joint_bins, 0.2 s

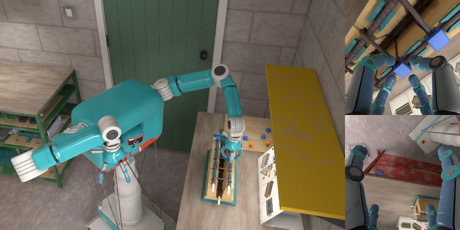R joints 113 83 -69 119 -52 103 157, 322 -266 369, 0 1 -100, 0 100 1, 126, tips 0 -73 123, 72 0 123, 0 72 123, -72 0 123. L joints 107 64 -109 94 -68 69 165, 502 291 153, 0 0 -100, -54 84 0, 34, tips 0 24 123, 24 0 123, 0 -24 123, -23 0 123. Torso joints 392. Base. Camera 1027 -716 1287, -53 58 -62, 73 69 1

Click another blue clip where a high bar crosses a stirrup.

128 128 128 128 128 128 128 255 128 128 128 128 128 128 128 128 128 128 128 128 128 128 128 128 128 128 128 55 128 124 128 124 128 128 128 132 127 133 128 128 128 128 128 128
